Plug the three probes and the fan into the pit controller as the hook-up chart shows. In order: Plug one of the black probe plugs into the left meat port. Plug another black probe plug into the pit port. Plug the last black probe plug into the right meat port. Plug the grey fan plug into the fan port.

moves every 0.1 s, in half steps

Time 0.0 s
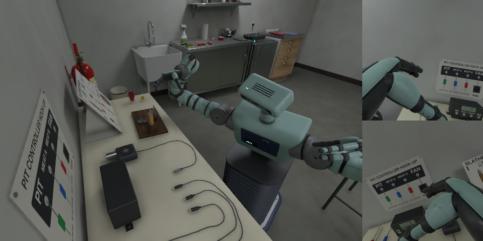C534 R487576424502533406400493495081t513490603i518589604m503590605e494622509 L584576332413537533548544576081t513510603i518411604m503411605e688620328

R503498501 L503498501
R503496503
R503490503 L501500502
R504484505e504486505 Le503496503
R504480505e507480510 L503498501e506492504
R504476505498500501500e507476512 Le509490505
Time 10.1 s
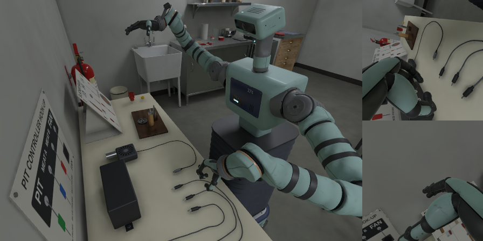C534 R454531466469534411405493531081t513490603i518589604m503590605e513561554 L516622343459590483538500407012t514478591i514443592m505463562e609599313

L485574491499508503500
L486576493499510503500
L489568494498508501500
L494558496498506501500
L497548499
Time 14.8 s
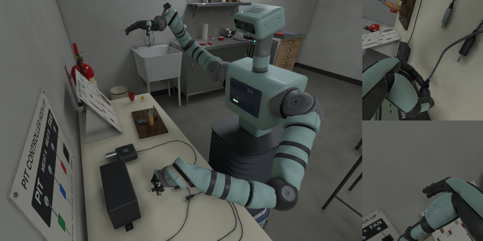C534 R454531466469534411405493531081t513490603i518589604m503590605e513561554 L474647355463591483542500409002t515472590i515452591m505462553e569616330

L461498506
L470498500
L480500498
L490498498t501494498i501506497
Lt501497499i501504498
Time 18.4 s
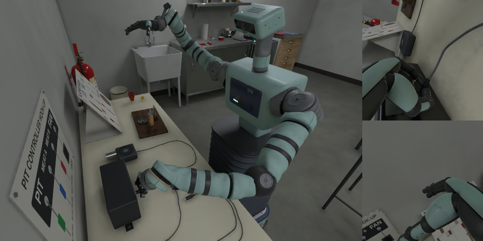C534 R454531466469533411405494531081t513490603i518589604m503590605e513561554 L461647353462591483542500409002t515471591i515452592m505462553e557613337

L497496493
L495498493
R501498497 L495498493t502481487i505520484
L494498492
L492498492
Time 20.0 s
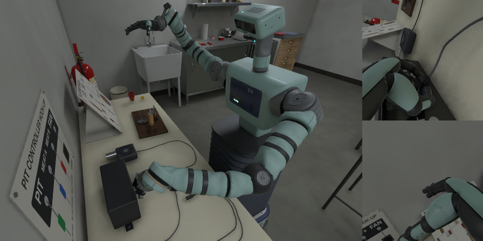C534 R454531466469533411405493531081t513490603i518589604m503590605e513561554 L459647352462591483542500409001t518471590i518452592m505462553e555612339

L508494499t500501500i497498500
L516484502t500502500i499498500
L528474503t500503500i499498499
L545470504t499507501i499493499m500501504
L563474505t498505501i499494500m500500505
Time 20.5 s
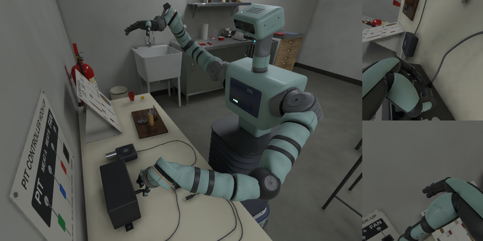C534 R453531466469533411405494531081t513490603i518589604m503590605e513562554 L463644352462591482542500409005t518473590i515448592m505462553e561612334

L580480502501500502500t497504500m500500505
L590486500499500503500i500499500m500500505
L596494500499500503500m500500504
L595502498501498502500t499500500m500501504
L589508498501498502500
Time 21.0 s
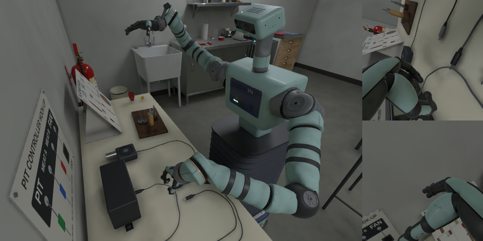C534 R454531466469533411405493531081t513490603i518589604m503590605e513562554 L488641352460589481543500410012t515478590i514443592m505463561e583615323

L582512499
L569516498500500500500e566512491
L557518497500500500500
L540522498
L526522500
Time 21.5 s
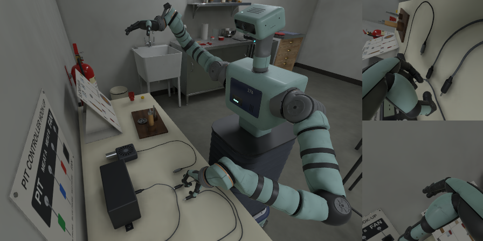C534 R454531466469533411405493531081t513490603i518589604m503590605e513562554 L505645352459589480544500410012t514478590i514443592m505464562e600618320

L515512500
hold
hold
hold
hold
L501514502
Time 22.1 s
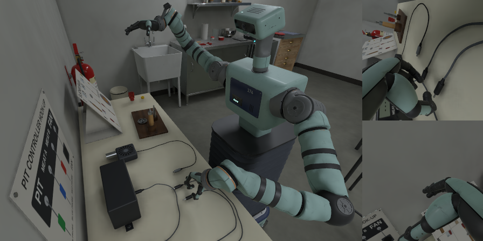C534 R454531466469534411405493531081t513490603i518589604m503590605e513561554 L507647352459589480544500410012t514478590i514443592m505464562e602618320

L501530502
L501530502
L503526501t500498500i500503500
L503520501t500495500i500505500
L503514501
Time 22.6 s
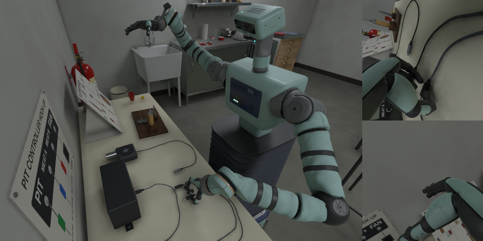C534 R454531466469534411405493531081t513490603i518589604m503590605e513561554 L507655352459589480544500410009t514476590i514445592m505464562e603622323

L502506499i500505500
L502502499i500505500
Lt500499500
Lt500499500i500505500
Lt500502500i500505500
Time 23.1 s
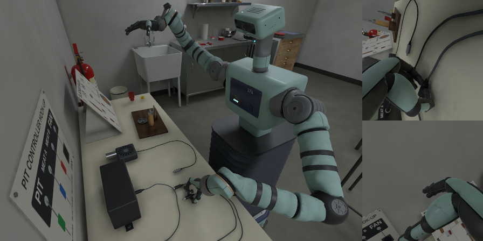C534 R454531466469533411405493531081t513490603i518589604m503590605e513561554 L507656353459589480544500410003t514473590i515450591m505464562e603623323

Lt500500499i500502499
Lt501496498i501503498m500500498
Lt501492497i501505497m500500497
Lt501493497
Lt501493498i501506498m500500497
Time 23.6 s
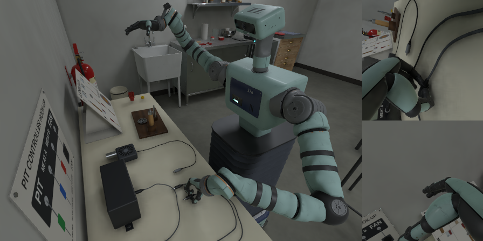C534 R454531466469533411405493531081t513490603i518589604m503590605e513561554 L507656352459589480544500410002t514472589i515452590m505464560e603623323

Lm500500497
L501488497
L497474497i501507497m500500497
L484462498i501506497
L471456498t501497499i501504499m500500497
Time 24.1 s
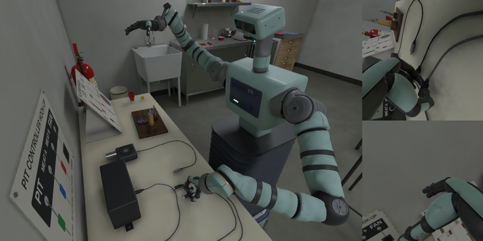C534 R454531466469534411405493531081t513490603i518589604m503590605e513561554 L505652352459589480544500410001t515472590i515452591m505464556e601620322

L449458494499500498500m500499498
L432466488501502497500t500497499i500503499
L425480487503502497500i500504498m500499500e420494517
L424490485501502497500t500496498
L430496485501502497500t501495497i501505497
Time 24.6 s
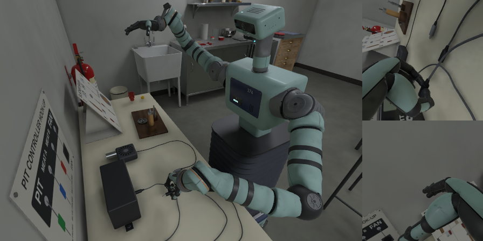C534 R453531466469534411405493531081t513490603i518589604m503590605e513561554 L489645349462591482543500410002t515472590i515452592m505463554e582617324

L440500487t501494497i501506497m500500499
L451504488t501493497
L460506489i501507497
L471506489i501507496
L481506491t501492497i502508496
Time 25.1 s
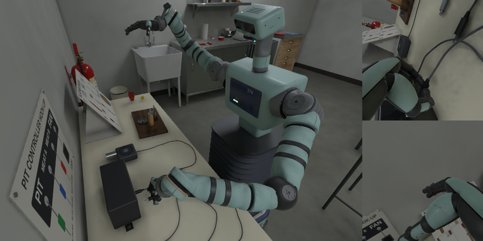C534 R454531466469533411405493531081t513490603i518589604m503590605e513562554 L473647346462591483542500409002t515472590i515452592m505463553e569615330

L491502495t500493497i501507497
Lt500496498i501504498
hold
Lt500496499m500500501
L502498499
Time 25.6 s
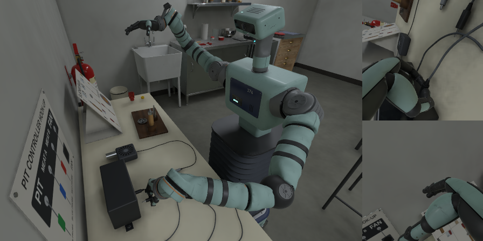C534 R454531466469533411405493531081t513490603i518589604m503590605e513562554 L472647345462591482542500409002t515472590i516452592m505463553e568615330

L498498496
L493496494
L493496494
L494496496
L494496496
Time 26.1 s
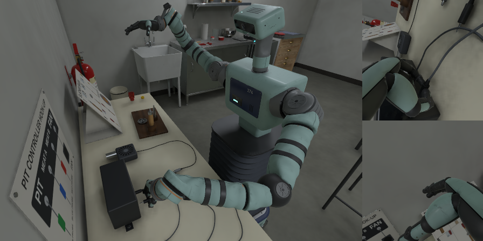C534 R453531466469534411405493531081t513490603i518589604m503590605e513562554 L470647344462591483542500409002t514472591i516452592m505463554e566614331

L496496495
L496496495
L497496497
L497496497
hold
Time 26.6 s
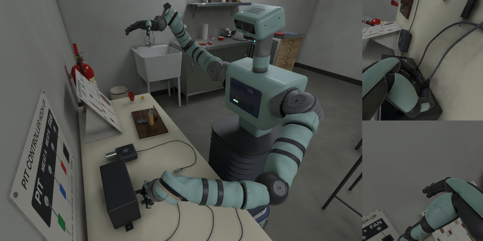C534 R454531466469533411405493531081t513490603i518589604m503590605e513562554 L468647343462591482542500409002t515472591i516452592m505463554e564613332

L499498498
Lt501495498
Lt501494497i501505497
Li501506497m500500499
Lt500491496i501508496
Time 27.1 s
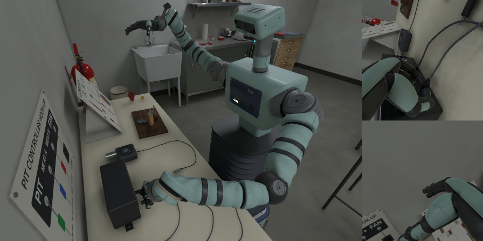C534 R454531466469533411405493531081t513490603i518589604m503590605e513562554 L468647343462591482542500409002t516472591i516452592m505463554e564613332

L501498497t501485492i502514492m500500501
L498498496t502479487i504518487m500500501
L498496495i504519486m500499500
L498496495m500500499
L495498493t502479486
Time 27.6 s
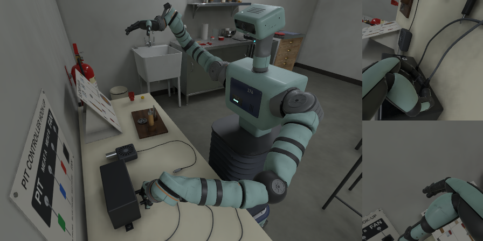C534 R454531466469533411405493531081t513490603i518589604m503590605e513562554 L467647342462591482542500409002t515471591i516452592m505462554e563613333

L498498495m500500499
L498496495
L495496493
L494496492
L494498492
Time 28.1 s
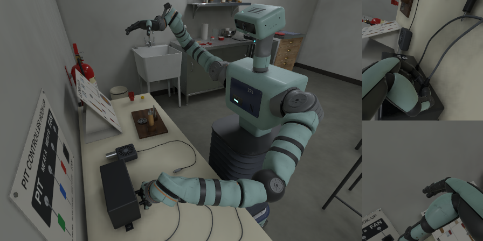C534 R454531467469533411405493531081t513490603i518589604m503590605e513561554 L466647342462591483542500409001t516471590i516452592m505462553e562613333

L492496492
L492496492
L492496492
L495496493
L495496493
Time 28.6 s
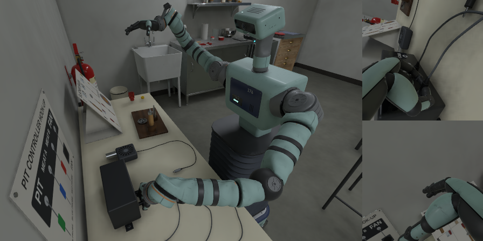C534 R454531466469533411405493531081t513490603i518589604m503590605e513561554 L465647341462591483542500409001t516470590i516452592m505462553e561612334

L492496492t501481488i504520485
hold
hold
L498496495t501485491i503516489
L500496496t500495498i501506497
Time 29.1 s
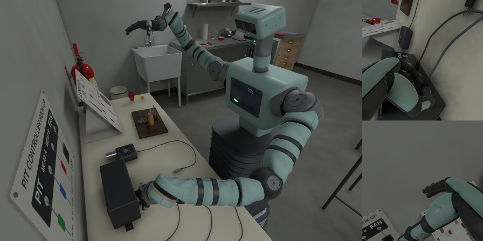C534 R454531467469533411405493531081t513490603i518589604m503590605e513561554 L465647341462591482542500409001t517470590i516452592m505462553e560612334

L503496497t500501500i500499500
L505494498
L515484504t500502500i500498500
L525472513t500503500i500498500
L541468524t499506500i499494499m500500501
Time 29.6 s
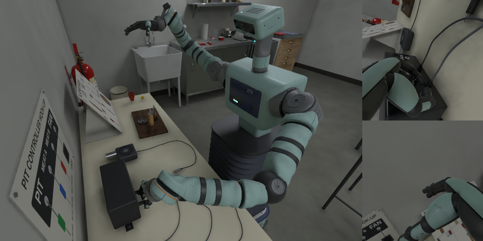C534 R453531466469534411405494531081t513490603i518589604m503590605e513562554 L466645342462591482542500409003t517472590i516450592m505462553e563612332

L555470535t498506501i499493500m500501505
L568480547499500503500m500502506
L575490552500500504500i499498500m500501506
L576502554500498504500t499500500m500500505
L570510550499498503500t499500500
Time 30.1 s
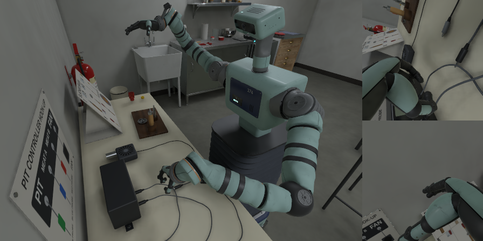C534 R454531466469533411405493531081t513490603i518589604m503590605e513562554 L485641355459589480543500410012t515478591i514443592m505464560e579616324

L559516544501500502500m500500503
L548520536
L535524524500500500500
L522524516
L512514508
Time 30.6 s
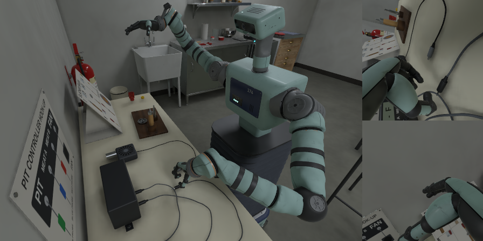C534 R454531466469533411405493531081t513490603i518589604m503590605e513562554 L496647363458588479544500410012t515478591i514443592m505464562e589620324

hold
hold
hold
L501514502
L501528502
